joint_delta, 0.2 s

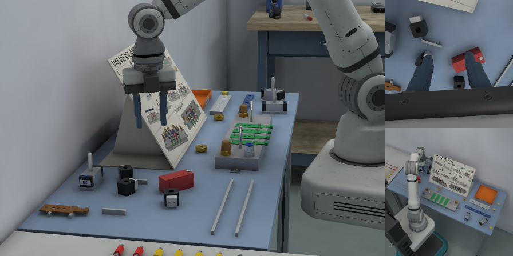R joints -37 23 99 0 59 91, 479 313 142, 0 -1 -100, -81 -59 1, 44. Torso joints 399. Camera -178 1516 566, 40 -86 -31, -91 -41 -2

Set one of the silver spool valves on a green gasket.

R501591357505548607500
